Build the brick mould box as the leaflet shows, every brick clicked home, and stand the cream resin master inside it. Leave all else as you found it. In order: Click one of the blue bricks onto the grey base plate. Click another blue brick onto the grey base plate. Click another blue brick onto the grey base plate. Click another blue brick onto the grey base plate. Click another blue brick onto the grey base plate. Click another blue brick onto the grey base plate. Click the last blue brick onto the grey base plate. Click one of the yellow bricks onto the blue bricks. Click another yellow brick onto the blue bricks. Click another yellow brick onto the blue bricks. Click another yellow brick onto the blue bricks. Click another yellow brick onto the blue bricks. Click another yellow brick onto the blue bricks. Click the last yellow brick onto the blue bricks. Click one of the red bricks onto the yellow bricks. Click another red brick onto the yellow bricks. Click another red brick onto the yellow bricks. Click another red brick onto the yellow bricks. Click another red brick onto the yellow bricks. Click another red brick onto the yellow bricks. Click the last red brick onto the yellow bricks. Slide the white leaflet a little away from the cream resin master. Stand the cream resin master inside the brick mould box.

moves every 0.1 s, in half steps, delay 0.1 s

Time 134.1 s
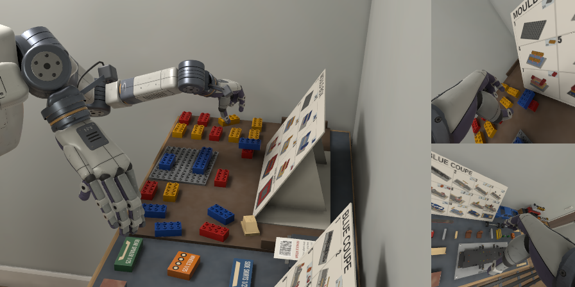C527 R459624451500600500577500436096t515488623i521606624m504606625r487607622l472604602e364591435 L515677658521595523437531429027t515483624i515424626m506456575r490460566l479461560e416667659

L518512506492482506500
L516514507492482506500
L516514507492480506500
L516514507491480508500
L516516507489480506500
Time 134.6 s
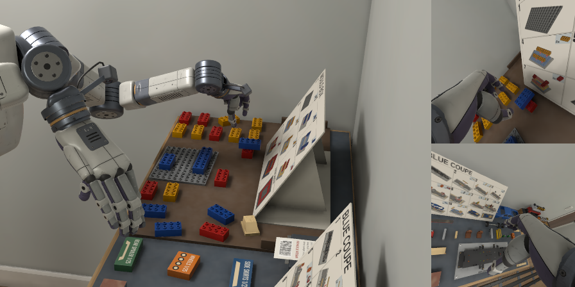C527 R459624451500600500577500436096t515488623i521606624m504606625r487607622l472604602e364591435 L519681660512598519449522417027t515483624i515424626m506456575r490460566l479461560e425667656

L516516507491482505500
L516516507491482505500
L516516507491482505500e531492491
L516516507488480504500
L519522511487476506500
